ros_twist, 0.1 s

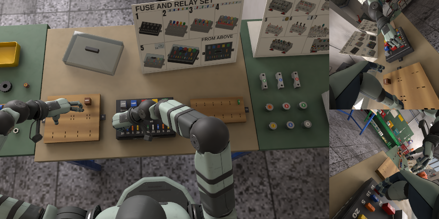R 407 89 924, 0 9 -100, 0 100 9, 0, tips 14 42 103, 23 42 106, 5 36 102, -9 35 48. L 443 273 998, 0 0 -100, -51 86 0, 81, tips 13 11 103, 20 -89 104, 5 -89 105, -8 -34 55. Base. Camera 159 -68 1897, 31 -1 -95, -4 -100 -1

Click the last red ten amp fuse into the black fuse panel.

right_twist: {linear: {x: -0.002, y: 0.001, z: 0.012}, angular: {x: 0.00, y: 0.00, z: 0.00}}
right_gripper: {position: 0.000}
right_thumb: {thumb_x: -0.011, thumb_y: -0.092, thumb_z: 0.020}
right_index: {index_x: 0.015, index_y: 0.063, index_z: 0.011}
right_middle: {middle_x: 0.000, middle_y: 0.059, middle_z: 0.018}
right_ring: {ring_x: 0.000, ring_y: -0.009, ring_z: 0.020}
left_twist: {linear: {x: 0.000, y: 0.000, z: 0.000}, angular: {x: 0.00, y: 0.00, z: 0.00}}
left_gripper: {position: 0.081}
left_thumb: {thumb_x: 0.000, thumb_y: 0.000, thumb_z: 0.000}
left_index: {index_x: 0.000, index_y: 0.000, index_z: 0.000}
left_middle: {middle_x: 0.000, middle_y: 0.000, middle_z: 0.000}
left_ring: {ring_x: 0.000, ring_y: 0.000, ring_z: 0.000}
cmd_vel: {linear: {x: 0.000, y: 0.000}, angular: {z: 0.00}}
